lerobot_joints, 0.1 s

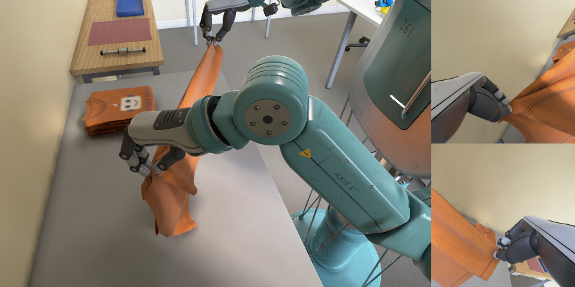R joints 43 39 -44 125 12 -97 60, 499 -214 334, 27 -6 -96, 94 -21 28, 0, tips 15 38 125, 22 50 126, 4 51 126. L joints 39 19 -14 100 24 -77 7, 595 212 336, 27 -7 -96, -94 21 -28, 0, tips 16 -41 123, 18 -56 125, 4 -55 125. Torso joints 450. Base. Camera 509 475 652, -2 -70 -72, -100 3 0
{"right_j1.pos": 43.3, "right_j2.pos": 38.6, "right_j3.pos": -43.9, "right_j4.pos": 125.1, "right_j5.pos": 11.6, "right_j6.pos": -96.8, "right_j7.pos": 60.5, "right_grip.pos": 0, "right_thumb_x.pos": 14.7, "right_thumb_y.pos": 38.3, "right_thumb_z.pos": 125.2, "right_index_x.pos": 22.0, "right_index_y.pos": 50.5, "right_index_z.pos": 125.7, "right_middle_x.pos": 4.1, "right_middle_y.pos": 51.2, "right_middle_z.pos": 125.6, "left_j1.pos": 38.7, "left_j2.pos": 19.2, "left_j3.pos": -14.0, "left_j4.pos": 100.0, "left_j5.pos": 24.4, "left_j6.pos": -76.6, "left_j7.pos": 7.0, "left_grip.pos": 0, "left_thumb_x.pos": 15.9, "left_thumb_y.pos": -41.0, "left_thumb_z.pos": 123.2, "left_index_x.pos": 18.2, "left_index_y.pos": -56.1, "left_index_z.pos": 124.9, "left_middle_x.pos": 4.4, "left_middle_y.pos": -55.2, "left_middle_z.pos": 124.9, "t1.pos": 450.3, "forward.pos": 0.0, "left.pos": 0.0, "turn_left.pos": 0.0}

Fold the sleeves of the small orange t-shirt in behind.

{"right_j1.pos": 42.9, "right_j2.pos": 38.5, "right_j3.pos": -44.2, "right_j4.pos": 122.4, "right_j5.pos": 9.9, "right_j6.pos": -93.0, "right_j7.pos": 60.3, "right_grip.pos": 0, "right_thumb_x.pos": 18.0, "right_thumb_y.pos": 68.6, "right_thumb_z.pos": 111.7, "right_index_x.pos": 18.5, "right_index_y.pos": 31.7, "right_index_z.pos": 116.8, "right_middle_x.pos": 4.8, "right_middle_y.pos": 41.4, "right_middle_z.pos": 120.3, "left_j1.pos": 39.2, "left_j2.pos": 18.3, "left_j3.pos": -14.6, "left_j4.pos": 96.7, "left_j5.pos": 23.4, "left_j6.pos": -72.7, "left_j7.pos": 6.0, "left_grip.pos": 0, "left_thumb_x.pos": 17.9, "left_thumb_y.pos": -62.4, "left_thumb_z.pos": 113.8, "left_index_x.pos": 19.4, "left_index_y.pos": -39.5, "left_index_z.pos": 117.9, "left_middle_x.pos": 4.3, "left_middle_y.pos": -48.1, "left_middle_z.pos": 121.7, "t1.pos": 450.3, "forward.pos": 0.0, "left.pos": 0.0, "turn_left.pos": 0.0}
